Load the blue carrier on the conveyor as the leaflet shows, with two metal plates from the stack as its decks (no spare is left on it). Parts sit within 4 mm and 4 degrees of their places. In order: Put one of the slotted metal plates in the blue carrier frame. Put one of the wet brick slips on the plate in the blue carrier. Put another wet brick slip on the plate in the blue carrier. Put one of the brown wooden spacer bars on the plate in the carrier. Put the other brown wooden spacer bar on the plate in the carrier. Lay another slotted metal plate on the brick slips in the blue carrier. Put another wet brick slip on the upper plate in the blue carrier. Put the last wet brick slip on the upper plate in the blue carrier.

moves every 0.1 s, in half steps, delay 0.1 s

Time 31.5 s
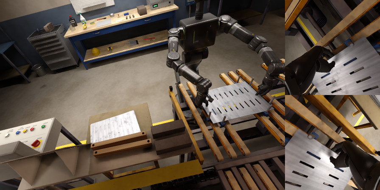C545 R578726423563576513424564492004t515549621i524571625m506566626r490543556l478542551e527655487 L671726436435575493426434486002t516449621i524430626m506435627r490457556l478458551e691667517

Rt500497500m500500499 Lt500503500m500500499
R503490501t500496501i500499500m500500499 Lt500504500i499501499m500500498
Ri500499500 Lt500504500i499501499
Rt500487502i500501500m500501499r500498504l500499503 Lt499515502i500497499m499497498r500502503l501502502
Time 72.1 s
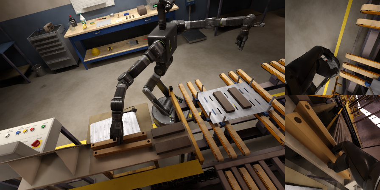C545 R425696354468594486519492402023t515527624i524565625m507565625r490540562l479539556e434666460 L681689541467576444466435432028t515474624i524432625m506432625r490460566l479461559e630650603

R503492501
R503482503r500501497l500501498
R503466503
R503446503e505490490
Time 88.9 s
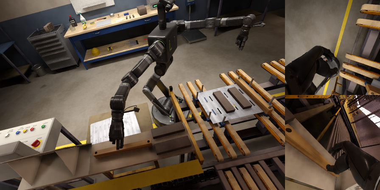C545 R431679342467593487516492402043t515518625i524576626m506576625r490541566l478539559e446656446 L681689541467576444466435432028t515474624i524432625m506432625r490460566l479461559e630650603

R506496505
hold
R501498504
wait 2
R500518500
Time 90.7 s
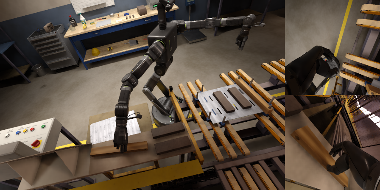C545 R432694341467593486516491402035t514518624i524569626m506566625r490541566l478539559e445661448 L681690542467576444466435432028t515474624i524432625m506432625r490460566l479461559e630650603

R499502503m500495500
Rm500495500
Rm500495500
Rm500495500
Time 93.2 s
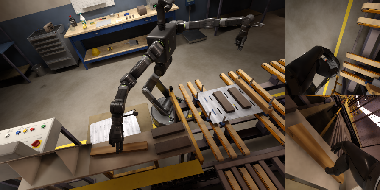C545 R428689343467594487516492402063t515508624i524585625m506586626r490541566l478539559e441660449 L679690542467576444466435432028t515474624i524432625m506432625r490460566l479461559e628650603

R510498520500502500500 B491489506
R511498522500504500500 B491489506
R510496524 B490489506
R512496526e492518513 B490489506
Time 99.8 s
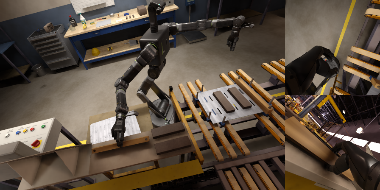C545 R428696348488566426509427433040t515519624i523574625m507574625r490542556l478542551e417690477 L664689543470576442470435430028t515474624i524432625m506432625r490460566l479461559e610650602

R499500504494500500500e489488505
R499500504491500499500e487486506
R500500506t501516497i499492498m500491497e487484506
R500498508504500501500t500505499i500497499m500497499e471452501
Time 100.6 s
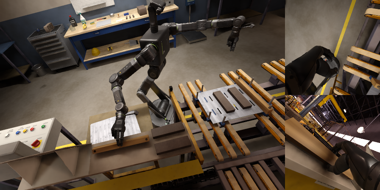C545 R428696350488569429509429430044t515518624i524576625m506576626r490542556l478542551e409676477 L664689543470576443470435430028t515474624i524432625m506432625r490460566l479461559e610650601

R498496515504500501500t500496500i500502500m500502500
R500496515507500502500i500503500m500503500
R500494515i500503500
R500492515504500501500t500498500
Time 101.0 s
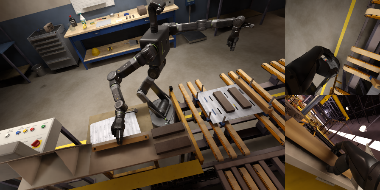C545 R428696354487572432509432427050t515515624i524580625m507579626r490542556l478542551e407670479 L664689543470576442470435430028t515474624i524432625m506432625r490460566l479461559e610650601

R500490513t500504500i500497500m500496499r500498510l501497509
R502486506507500502500t501504500i500498500m500498499
R501482497514500506500t501510500i500495500m499495499r500499506l501498505
R503476491524500509500t500501500i500497500m500498500r500500502l500500502
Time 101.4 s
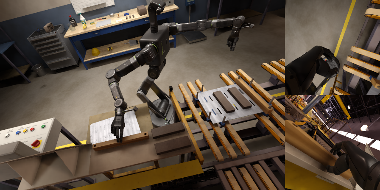C545 R427695355487574434509434425047t515516624i524579625m507577625r490540564l479539558e405667479 L664689543470576443470435430028t515474624i524432625m506432625r490460566l479461559e610650602

R503472489533502511500t500506500i500496500m500496500r501500500l500500499
R505468488538502513500t500497500i500499500m500501500r500500501l500500501
R507468487538502513500
R507470487536502514500i500501500e554362437
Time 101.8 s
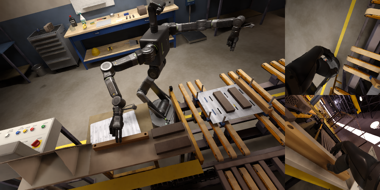C545 R427690353480586452513454412040t515520624i524575625m506575625r490540566l479539559e408633467 L664689543470576443470435430028t515474624i524432625m506432625r490460566l479461559e610650602

R506470486536502514500e565382440
R504470486538502513500e574396441
R504470486535502512500e577416444
R505474490528502510500e558450457
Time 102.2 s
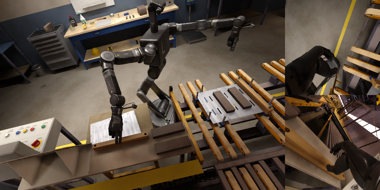C545 R427685351472592472515475404043t515518624i524576625m506576625r490540566l478539560e417616458 L664689543470576443470435430028t515474624i524432625m506432625r490460566l479461559e610650602

R506482494521500508500e535480470
R504488499512500505500
R501494502504500501500
hold
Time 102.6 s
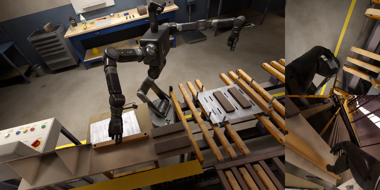C545 R428682350467593487516492402044t515518624i524576625m506576625r490540566l478539560e426610452 L664689543470576443470435430028t515474624i524432625m506432625r490460566l479461559e610650602

hold
hold
hold
R499516511500498500500
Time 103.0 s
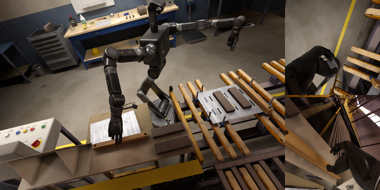C545 R428682350467594487516492402044t515518624i524576625m506576625r490540566l478539560e425610452 L664689543470576443470435430028t515474624i524432625m506432625r490460566l479461559e610650602

R495534518500496500500
R497548516500496500500
R499550509
R501542502
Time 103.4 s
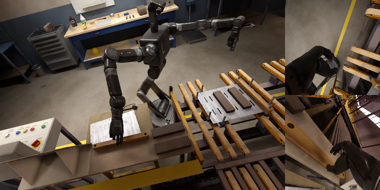C545 R427689352468594486518492402044t515518624i524576625m506576625r490540566l478539560e425610452 L664689543470576442470435430028t515474624i524432625m506432625r490460566l479461559e610650602

R501528502t500502500i500498500m500498500
R503516501t500505500i500495500m500496500
R501508504m500496500
R501502502i500496500m500496500
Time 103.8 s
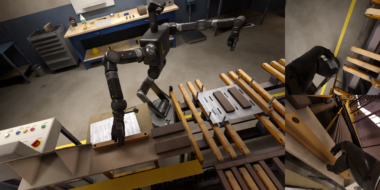C545 R427695352468594486518492402037t515521624i524572625m506573625r490540566l478539560e425613450 L664689543470576443470435430028t515474624i524432625m506432625r490460566l479461559e610650602

Rt500503500i500496500m500496500
R501500502i500496500m500496500
Rt500503500i500496500m500496500
Rt500503500i500495500m500496500
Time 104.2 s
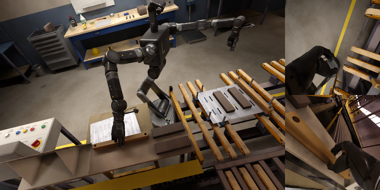C545 R427696352468594486518492402029t515524624i524567625m506568625r490540566l478539560e425613450 L664689543470576443470435430028t515474624i524432625m506432625r490460566l479461559e610650602

R501498502i500495500m500496500
Rt500498500i500501500m500499500
Rt500506499i499497499m500498499r500500499l500500499
Rt501515497i499493498m500495498r500500497l501500497
Rt502521494i499489496m500491496
Ri499489497r500500497l501501497
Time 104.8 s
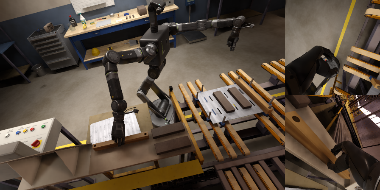C545 R427696352468594486518492402024t515526624i523565625m506566625r490540565l479539559e425613450 L664689543470576443470435430028t515474624i524432625m506432625r490460566l479461559e610650602

R501492502t501520494i498488496m499490496r500500497l501500497
R503478501i498488497l500500498
R501458502m499490497r500500497l500500498
R501438504l500500498
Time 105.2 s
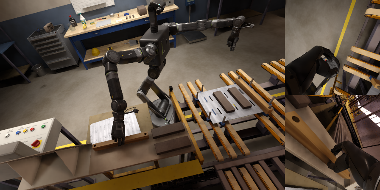C545 R427695352468594487518492402023t515527624i523565625m506565624r490540561l479539555e425613450 L664689543470576443470435430028t515474624i524432625m506432625r490460566l479461559e610650602

R502434506r500501497l500501498
R501444504
R501462502
Rr500501498l500501498
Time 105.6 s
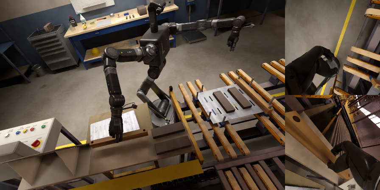C545 R427684352467594486518492402023t515527624i523564625m506565625r490541558l478540553e425609453 L664689543470576442470435430028t515474624i524432625m506432625r490460566l479461559e610650602

hold
hold
Rr500502499l500501500
R504494505
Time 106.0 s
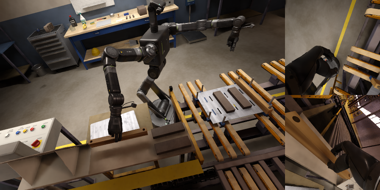C545 R427682352468594486518492402023t515527624i523564626m506565625r490542556l478541551e424609454 L664689543470576443470435430028t515474624i524432625m506432625r490460566l479461559e610650602

R513494508500496500500
R528496514500492500500
R553500528500486500500
R580500540500478500500
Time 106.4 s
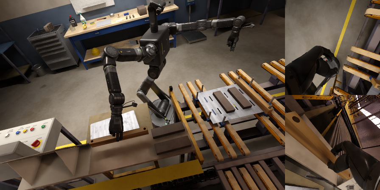C545 R430682354468594485521492403023t515527624i523564626m506565625r490543556l478542551e424607455 L664689543470576443470435430028t515474624i524432625m506432625r490460566l479461559e610650602

R607502553500470500500
R624502560500464500500
R635504564502462499500
R639504568502460499500
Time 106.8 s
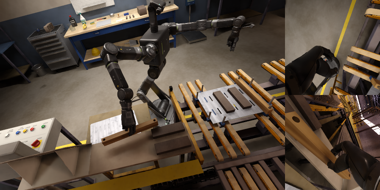C545 R451683363471593479541492409023t515527624i523564626m506565625r490543556l478542551e424604458 L664689543470576443470435430028t515474624i524432625m506432625r490460566l479461559e610650602

R637506568502462499500
R639506568502460499500
R638506566500460500500
R638506566500460500500
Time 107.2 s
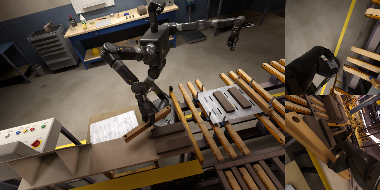C545 R475685374477594474560493421023t515527624i523564626m506565625r490543556l478542551e424605457 L664689543470576443470435430028t515474624i524432625m506432625r490460566l479461559e610650602

R639506568502462499500
R636506566502462499500
R636504566502460499500
R636504566500460500500
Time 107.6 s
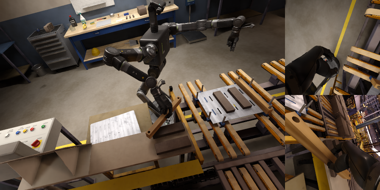C545 R506687388485594468581493442023t515527624i523564626m506565625r490543556l478542551e430611447 L664690543470576443470435430028t515474624i524432625m506432625r490460566l479461559e610650602

R634504567502460499500
R634504567501460497500
R636504566501460497500
R636504566499462498500
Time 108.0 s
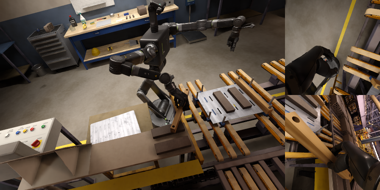C545 R529688399493594467593494463023t515527624i523564626m506565625r490543556l478542551e437619437 L664690543470576443470435430028t515474624i524432625m506432625r490460566l479461559e610650602

R635504564500462500500
R634504565500460500500
R634504565501460497500e626666469
R637502568501460497500e640632486
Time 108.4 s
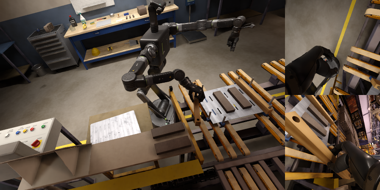C545 R560691412502594467599494491023t515527624i523564626m506565625r490543556l478542551e460656423 L664690542470576443470435430028t515474624i524432625m506432625r490460566l479461559e610650602

R632502568499462498500
R622506562499464498500
R580518542499476498500
R534526521
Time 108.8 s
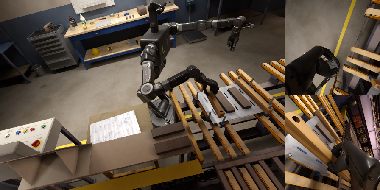C545 R583692423510594469599494513023t515527624i523564626m506565625r490543556l478542551e480669423 L665690543470576443470435430028t515474624i524432625m506432625r490460566l479461559e610650602

R502522506
R494514502
hold
hold
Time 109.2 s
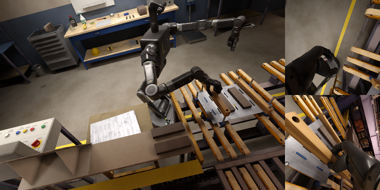C545 R587697425512594469598493518023t515527624i523564626m506565625r490543556l478542551e484673424 L664689543470576443470435430028t515474624i524432625m506432625r490460566l479461559e610650602

hold
hold
hold
hold
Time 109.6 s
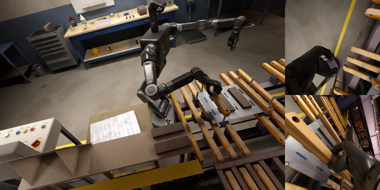C545 R587697425512594469598493518023t515527624i523564626m506565625r490543556l478542551e484673424 L664690543470576443470435430028t515474624i524432625m506432625r490460566l479461559e610650602

hold
R496496501
hold
R497496503
hold
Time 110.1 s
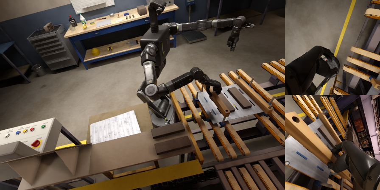C545 R587697425512594469598493518023t515527624i523564626m506565625r490543556l478542551e483672424 L664690543470576443470435430028t515474624i524432625m506432625r490460566l479461559e610650602

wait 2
R498498501498500501500
R498504501
R498512501
R499518503500498500500
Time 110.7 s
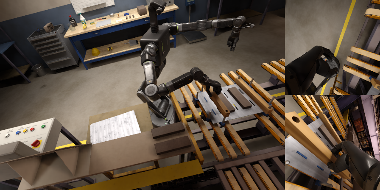C545 R587698425512594468598494518023t515527624i523564626m506565625r490543556l478542551e483673424 L664690543470576443470435430028t515474624i524432625m506432625r490460566l479461559e610650602

R499518503
R499516503
hold
hold
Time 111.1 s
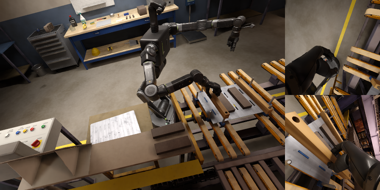C545 R587702425512594469598493519023t515527624i523564626m506565625r490543556l478542551e482674425 L664690543470576443470435430028t515474624i524432625m506432625r490460566l479461559e610650602

hold
R499506503
R499518503
R497536503
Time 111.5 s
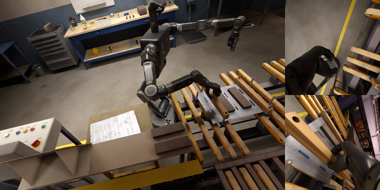C545 R587704425512594469598493519023t515527624i523564626m506565625r490543556l478542551e482674425 L664690543470576443470435430028t515474624i524432625m506432625r490460566l479461559e610650602

R497548505
R499554503
R499554503
R499542503
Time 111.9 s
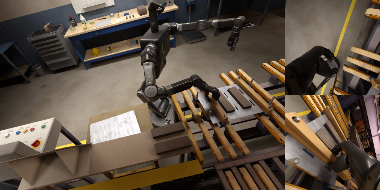C545 R587714425512594469598494519023t515527624i523564626m506565625r490543556l478542551e481677426 L664690543470576443470435430028t515474624i524432625m506432625r490460566l479461559e610650602

R497530503t500515496i499492498m500493498
Rt500505499i500497499m500498499
Rt500499500i500501500m500501500
Rt500499500i500501500m500501500
